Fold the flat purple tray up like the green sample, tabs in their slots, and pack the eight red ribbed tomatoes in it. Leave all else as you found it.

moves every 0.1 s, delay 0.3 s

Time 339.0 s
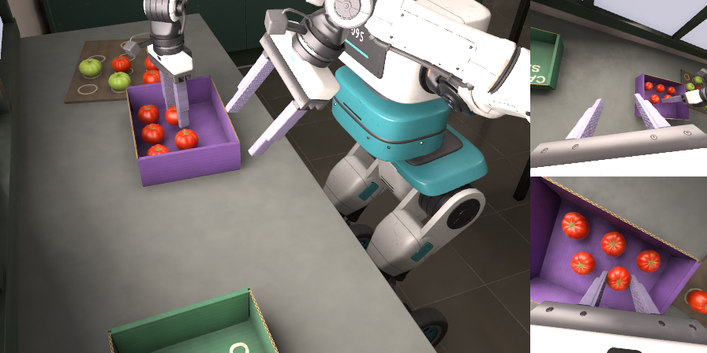C540 R450666502500600501444500583051e475592572 L492618421445583512456459580075e595585387

R500500501
hold
hold
hold
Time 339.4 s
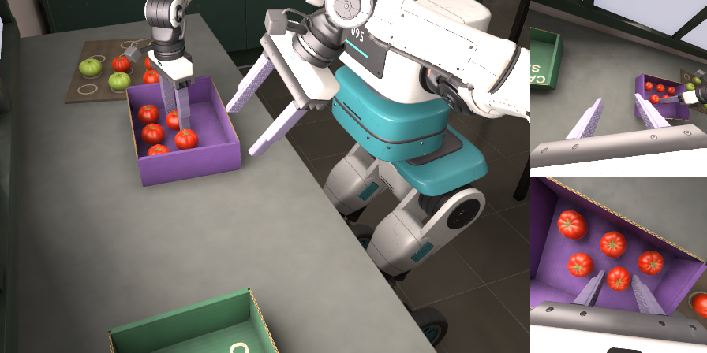C540 R450668502500600500444500583063e474593573 L492618421445583512456459580075e595585387

R500487500
R500473500
R499459501e507480499
R496453506500501500500
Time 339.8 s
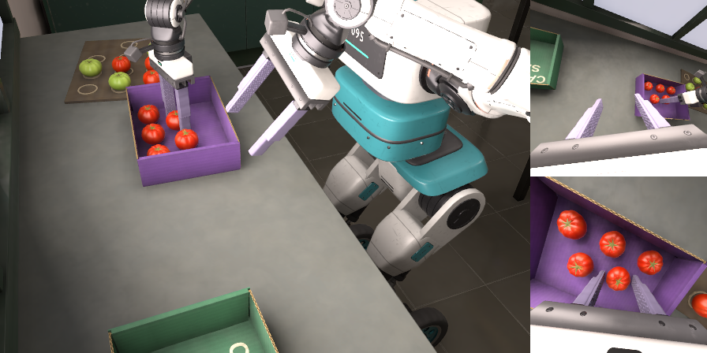C540 R450668502500600500444500583063e474593573 L492618421445583512456459580075e595585387

R486464520500505501500
R475482535500509502500
R468495544499512503500
R467501546499512503503
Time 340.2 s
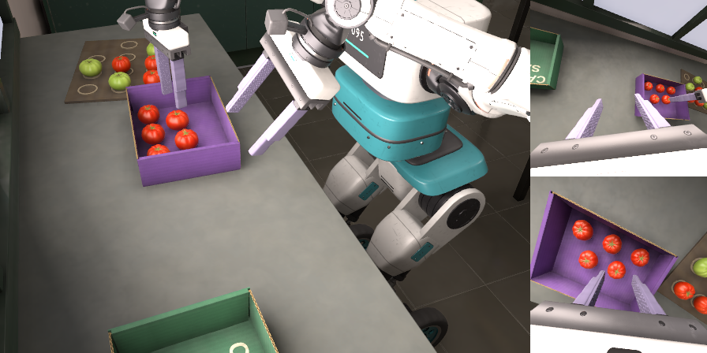C540 R447649506499600500446500584063e477585575 L492618420445583512456459580075e595585387

R468504546500512503500
R468504546500512503500
R467504546500512503500
R467504546500512503500e505504518
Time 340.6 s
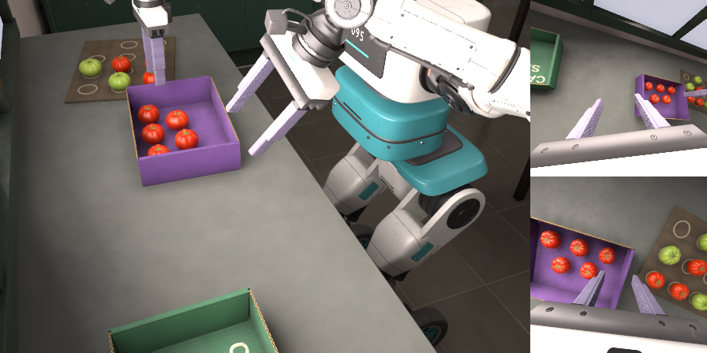C540 R435648523496600498460500592063e478586585 L492618421445583512456459580075e595585387

R468504546499512503500
R468503546499511503500
R468503546500511503500
R468503544500511503500
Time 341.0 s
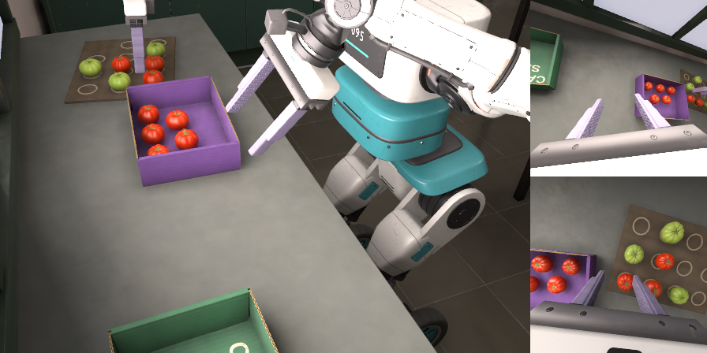C540 R421650543492600499478499597066e480589595 L492618421445583512456459580075e595585387

R474502536500510503503
R481502527500507502500
R490501514500504501500
R496500504
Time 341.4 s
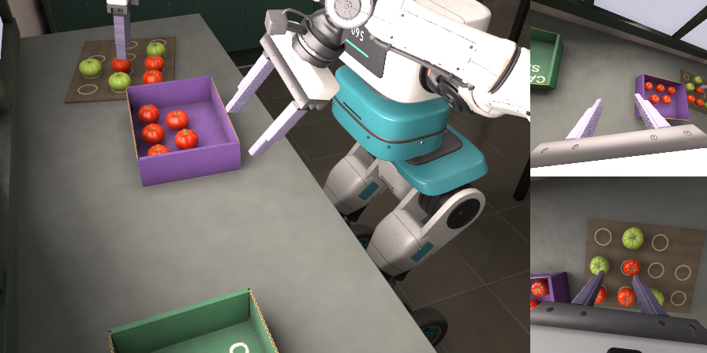C540 R407651562488599499494500600066e481593599 L492618421445583512456459580075e595585387

hold
hold
hold
hold
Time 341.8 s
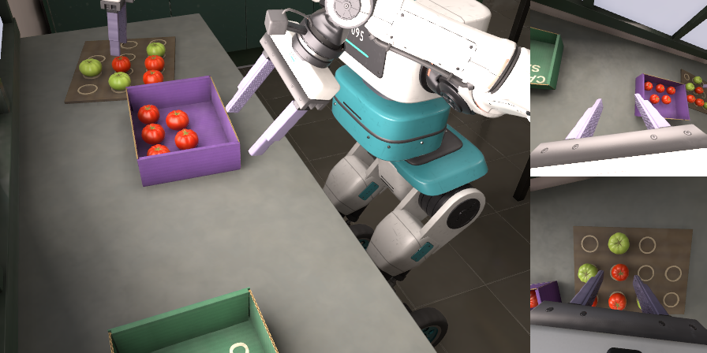C540 R403652568487599500499500600069e480594599 L492618420445583512456459580075e595585387

R500508501
R499518502
R498526502
R497528502500500500497
R498525502
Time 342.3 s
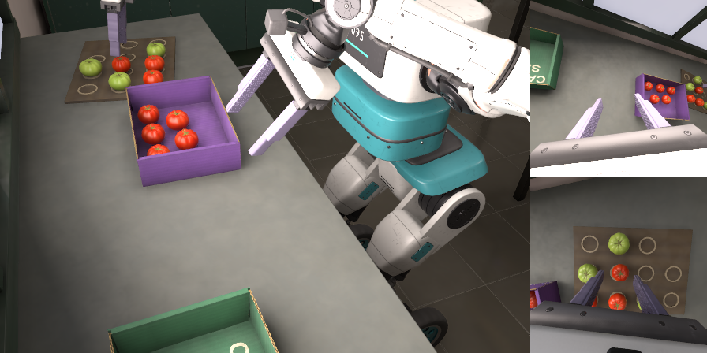C540 R403653568486599500499500600069e480594599 L492618420445583512456459580075e595585387

R499520502
R499512501
hold
R500500500
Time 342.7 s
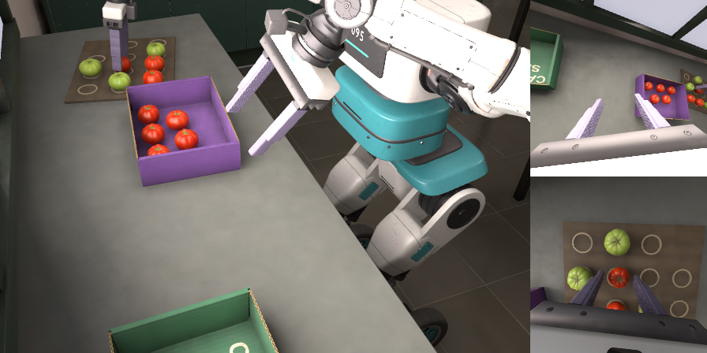C540 R402664569487599500499500600066e479599600 L492618421445583512456459580075e595585387

R500500500500500500480
R500500500
hold
hold
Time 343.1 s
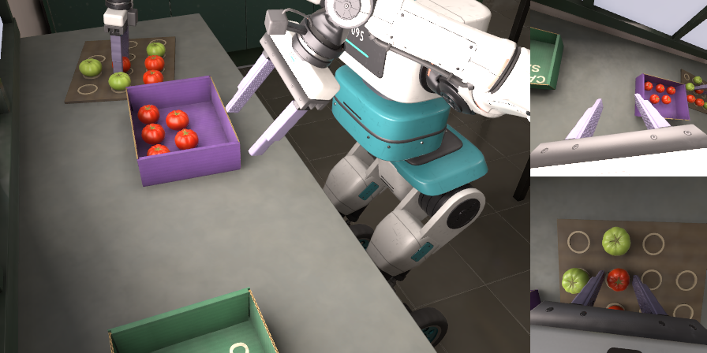C540 R402667569486599500499500600056e479600601 L492618421445583512456459580075e595585387

hold
hold
R500488500e503492499
R501474499
R504460495
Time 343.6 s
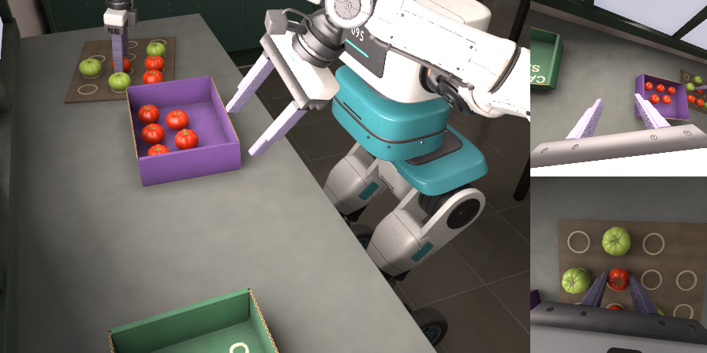C540 R402667569486599500499500600048e479600601 L492618421445583512456459580075e595585387

R509456488500499500500
R518467475500498499500
R528483463501497498500
R532494457501496498500
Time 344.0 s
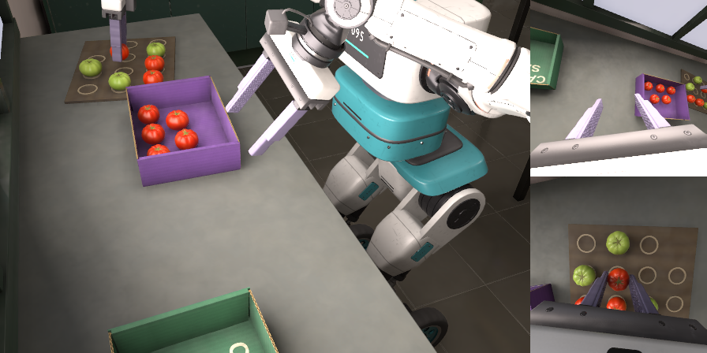C540 R404652566486599499499500600048e480594599 L492618421445583512456459580075e595585387

R533498455500496498500
R534499455500496497500e500491491
R534499456500497497500e499490488
R533499456500497498500e498491485
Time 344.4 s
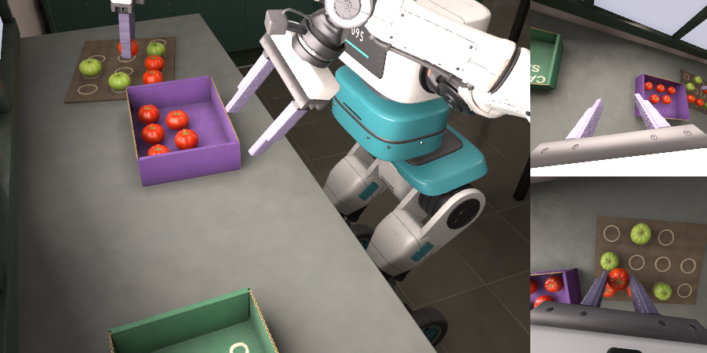C540 R415648551488599500494499600048e481590598 L492618421445583512456459580075e595585387

R533499456500496498500e497493482
R534499455499496497500e497493480
R533499455499497497500
R533499456500497498500
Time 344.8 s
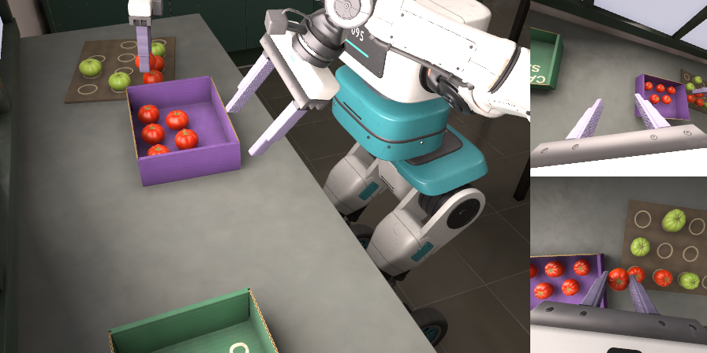C540 R430647532491600500489499599048e481586593 L492618421445583512455459580075e595585387

R534499456500496498500
R533499456500496498500
R533499456500496498500
R533499456500497498500
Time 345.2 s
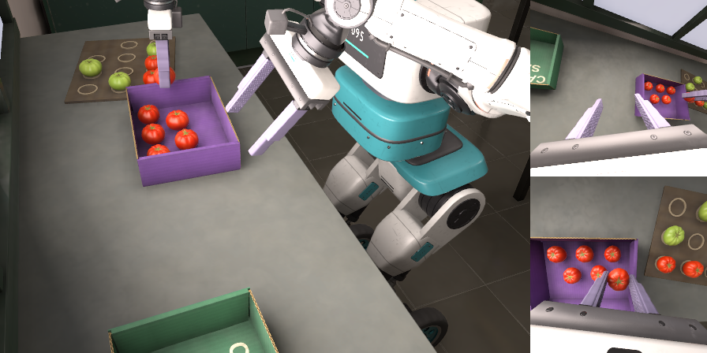C540 R445647513494600500484499599048e479583583 L492618421445583512455459580075e595585387

R533499456500497497500e504493463
R533499456500496497500
R532502457499496498500
R525519467
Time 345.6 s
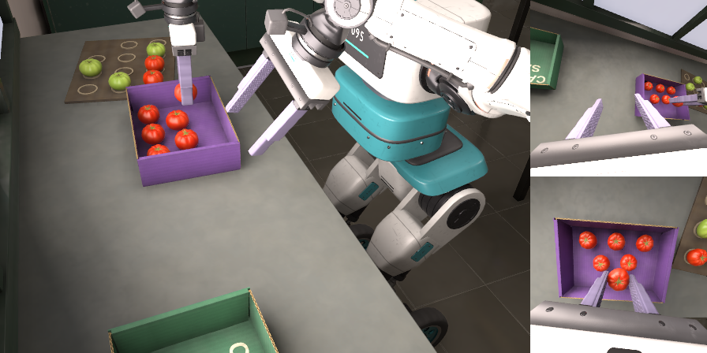C540 R459646494497600500479499598048e479581569 L492618421445583512455459580075e595585387

R516535479500499499500
R507542490500499499500
R502539497
R500529500
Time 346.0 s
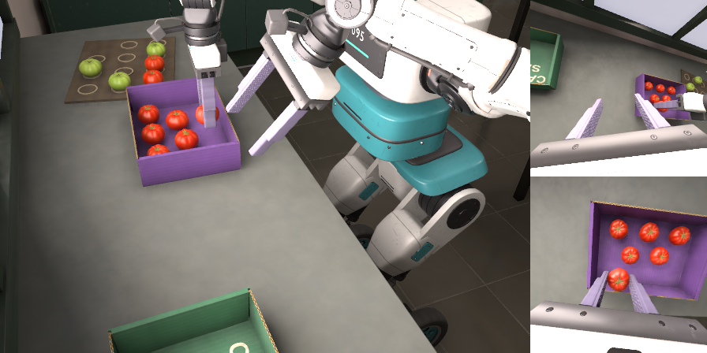C540 R472652478500600500474500597048e481581553 L492618420445583512455459580075e595585387

R499518501499500500512
R499509501
hold
hold
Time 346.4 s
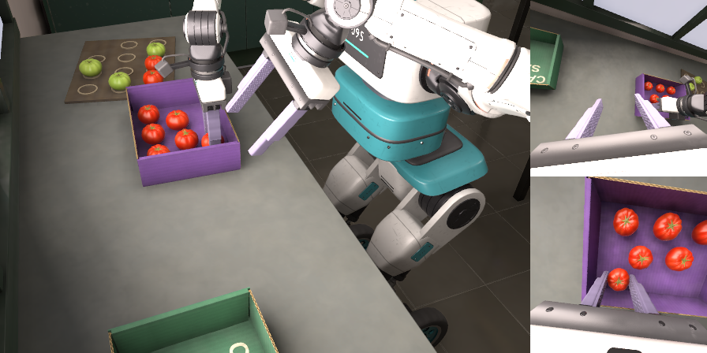C540 R473667476500600500474500596048e479588550 L492618421445583512456459580075e595585387

hold
hold
hold
hold
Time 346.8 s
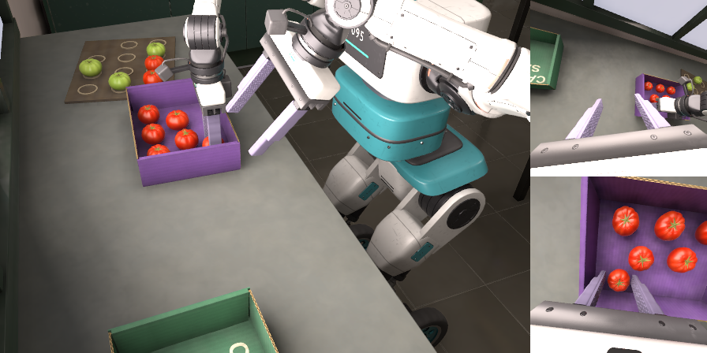C540 R473668476500600500474500596060e478589550 L492618421445583512456459580075e595585387

hold
hold
R500489500
R500476500
R500463500
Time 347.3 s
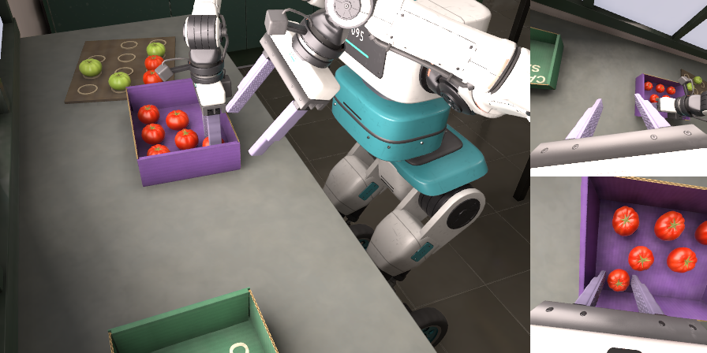C540 R473668476500600500474500596060e478589550 L492618421445583512456459580075e595585387

R499457504
R491464518500498500500
R484477532500496500500
R479490541501495500500e497496537
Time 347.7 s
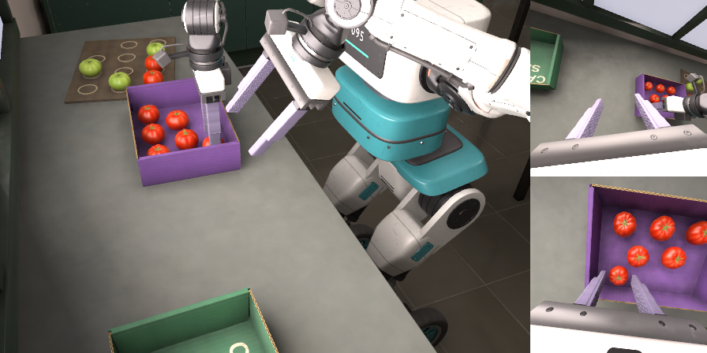C540 R472656476500600499474501596060e480583552 L492618421445583512456459580075e595585387

R478499545501495500503e497500539
R477503546500495500500
R476503546500495500500
R477503546501496500500
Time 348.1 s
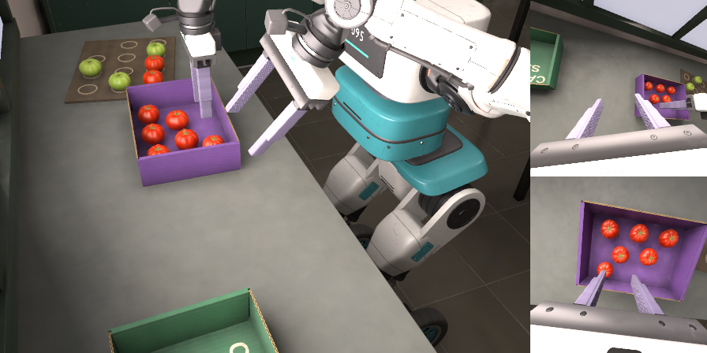C540 R466647488500600500469500595060e479581562 L492618421445583512456459580075e595585387

R478503546501496500500
R477502546501495500500
R477502546501495500500
R477503546500495500500e507507530
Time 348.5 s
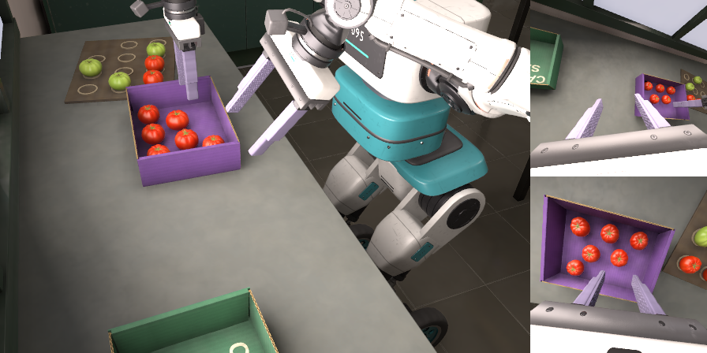C540 R456648508500600499462500593063e479584580 L492618421445583512456459580075e595585387

R477503546500495500504
R477502546501495500500
R477502546501495500500
R477503545500495500500
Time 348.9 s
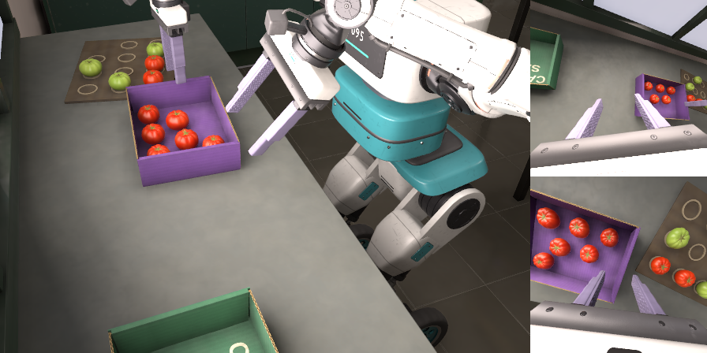C540 R446650528500600500455501589063e481588595 L492618420445583512456459580075e595585387

R477503546500495501500
R477502545501496501500
R478502543501496500500
R482502536501496500500e504502507
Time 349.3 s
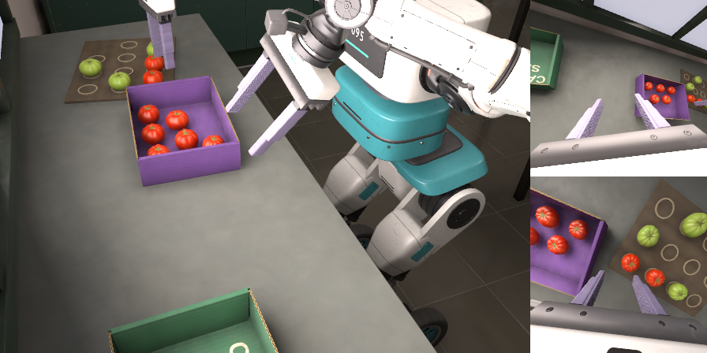C540 R436651548501600499449501586067e484593606 L492618421445583512456459580075e595585387

R487502526501497501500
R493500513
hold
R500500500500500500500
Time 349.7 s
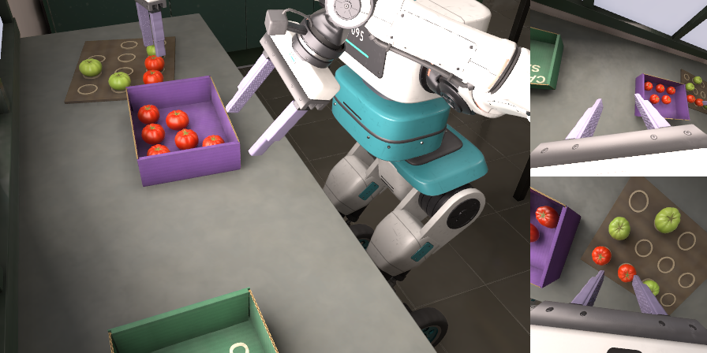C540 R427652567501600500443501582067e486595611 L492618421445583512456459580075e595585387

hold
R500501500
R499508500
R499517501
R500525502
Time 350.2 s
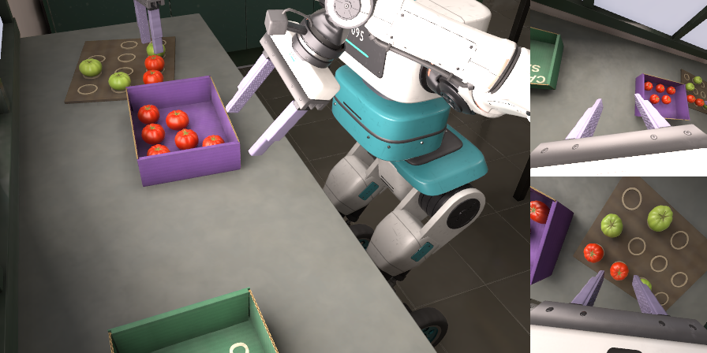C540 R425652570500600500442500581067e487596612 L492618421445583512456459580075e595585387

R500528502500500500503
R500526501
R500520501
R500511501
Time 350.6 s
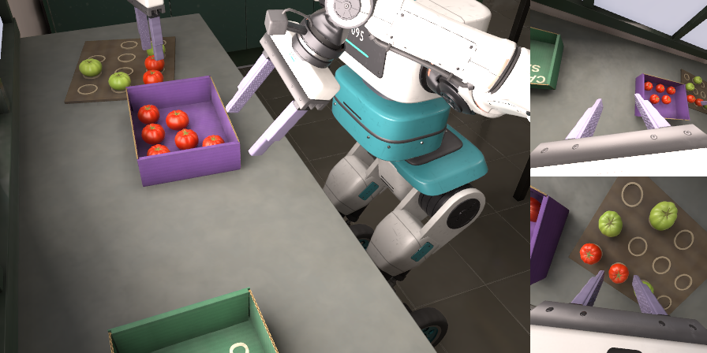C540 R425658570500600500442500582067e487598613 L492618421445583512456459580075e595585387

R500504500
hold
R500500500500500500480
hold
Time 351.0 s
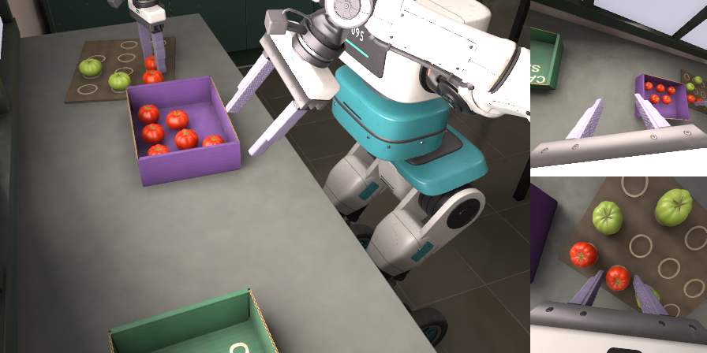C540 R425667571500600500442500581070e487601614 L492618421445583512456459580075e595585387

hold
hold
hold
hold
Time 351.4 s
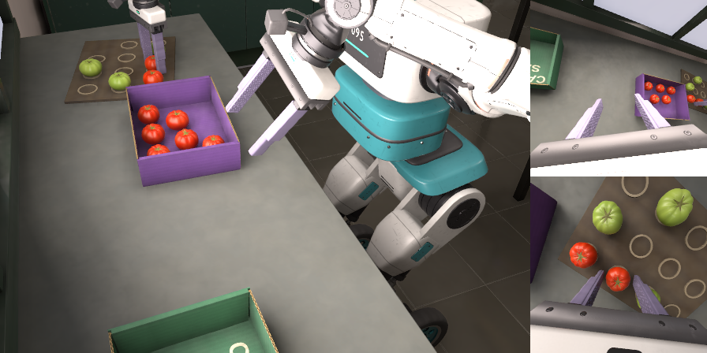C540 R425667571500600500442500581052e487601614 L492618421445583512456459580075e595585387

R500488500
R500475499
R502462495
R506457490e500481492
